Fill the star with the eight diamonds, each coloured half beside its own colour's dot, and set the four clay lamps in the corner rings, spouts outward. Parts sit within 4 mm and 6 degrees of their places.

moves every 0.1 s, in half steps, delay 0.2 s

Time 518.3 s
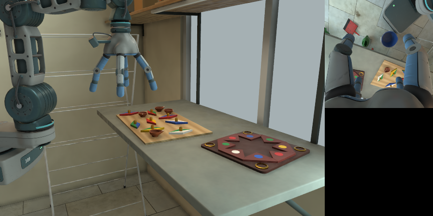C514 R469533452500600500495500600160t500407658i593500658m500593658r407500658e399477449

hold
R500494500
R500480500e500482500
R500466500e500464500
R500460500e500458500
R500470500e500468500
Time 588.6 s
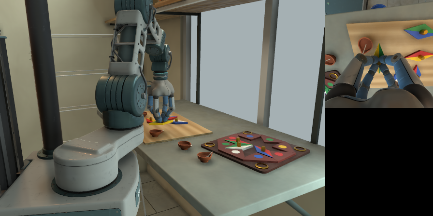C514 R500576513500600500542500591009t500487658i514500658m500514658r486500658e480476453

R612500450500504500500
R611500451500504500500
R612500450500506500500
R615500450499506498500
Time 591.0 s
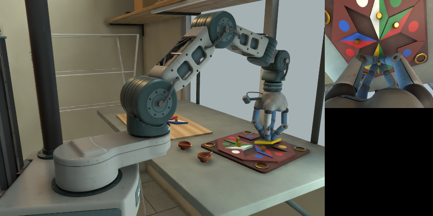C514 R592582471500600500553500584009t500487658i514500658m500514658r486500658e534494437

R499512498
R500514500
R500514500
R500510500
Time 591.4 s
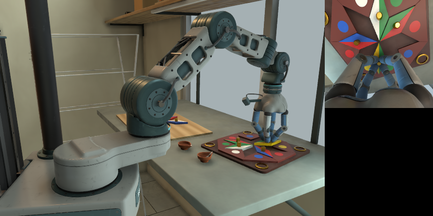C514 R592584471500600500554500584009t500487658i514500658m500514658r486500658e534494437

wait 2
R500500500t500505498i493500497m500493497r506500498
R499498498t500502499i498500499m500497499r502500499
R499496498t500499500i501500500m500501500r499500500
R500494500t500497500i503500500m500503500r497500500
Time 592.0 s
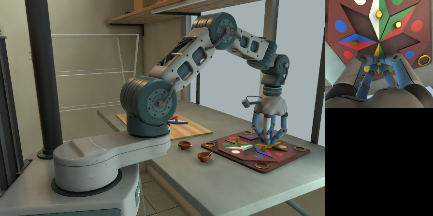C514 R592585471500600500554500584009t500486658i514500658m500515658r486500658e534494437

R500494500t500495500i505500500m500505500r495500500
Rt500492499i507500499m500507499r493500499
Rt500495499i504500499m500505499r495500499
Rm500502499
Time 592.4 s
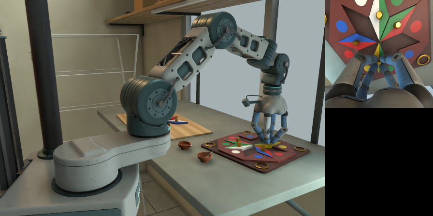C514 R592584471500600500554500584015t500483658i518500658m500518659r483500658e534494437

hold
R500494500
R500484500
R496474505
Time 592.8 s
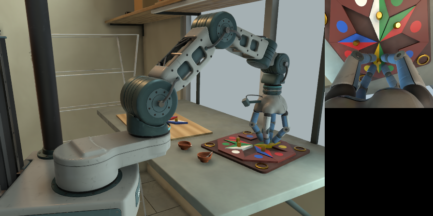C514 R592584471500600500554500584025t500478657i521500657m500522658r478500657e534494437

R487466513500502500500r501500500
R470466528500504500500
R450472545500508500500
R433482563500512500500
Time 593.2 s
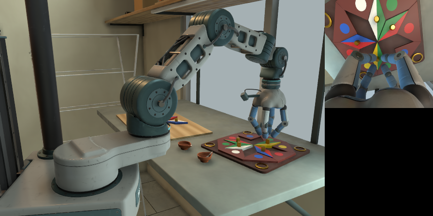C514 R590579473500600500555500583024t500478657i521500657m500522658r478500657e532492437

R417490579500514500500
R408498587500516500500
R404500588500516500500
R405500587500516500500e443494552
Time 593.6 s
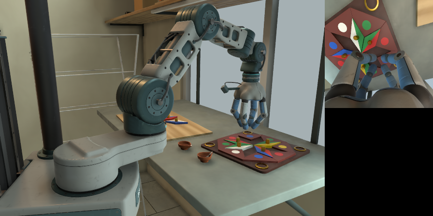C514 R575575487500600500562500578024t500478657i521500657m500522658r479500657e524488442

R406498588500516500500
R405500589500516500500
R405500587500516500500
R405500587501516502500
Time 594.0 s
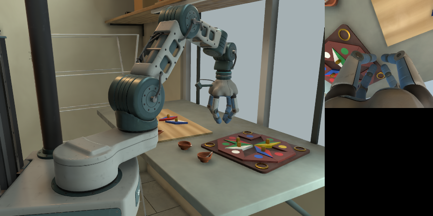C514 R556575506500600500571500570024t500478657i521500657m500522658r479500657e512487453

R404500588501516502500
R405500589500516500500
R406500588500516500500
R414500581500516500500
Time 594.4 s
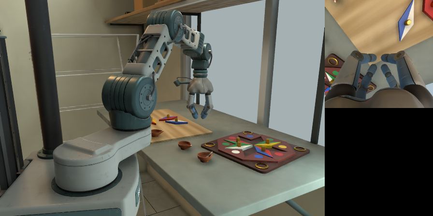C514 R536575525500600500579500561024t500478657i521500657m500522658r479500657e502489464

R425500570502514499500
R441504553502510499500
R461510536
R481518519501502502500
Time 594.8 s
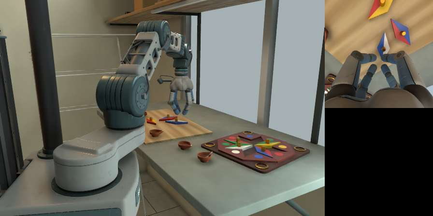C514 R519575541500600500585500552024t500478657i521500657m500522658r479500657e492495475

R494522506
R500518500
R502512499
hold
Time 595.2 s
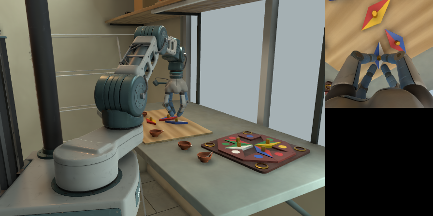C514 R515579544500600500586500551024t500478657i521500657m500522658r479500657e490499478

hold
hold
R500510500500502500500t500505500i496500500m500495500r504500500
R501522502
R500524500t500505500i496500500m500495500r504500500
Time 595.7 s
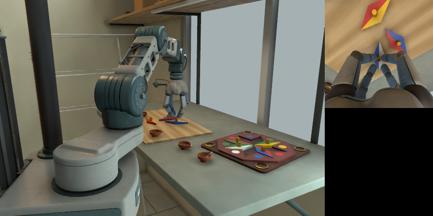C514 R515580544500600500586500551024t500478657i521500657m500522658r479500657e490499478

R502518499t500505500i495500500m500495500r504500500
R502512499t500505500m500495500r504500500
R500508500t500505500i495500500m500495500r504500500
R500504500t500501499i499500500m500498499r501500500
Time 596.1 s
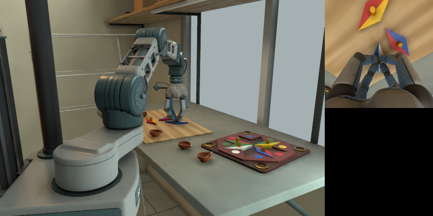C514 R515584545500600500587500550013t500484657i517500657m500516658r483500657e491501479

Rt500504497i495500497m500494496r504500497
Rt500506497i492500496m500491495r507500496
Rt500506497
hold
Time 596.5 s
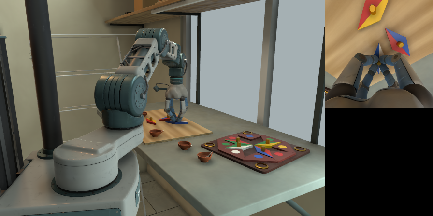C514 R515585545500600500587500550010t500486657i515500657m500515657r485500657e491501479

R500496500
R500488500
R503474493500498500500
R509464485500494500500
R522460467500488500500
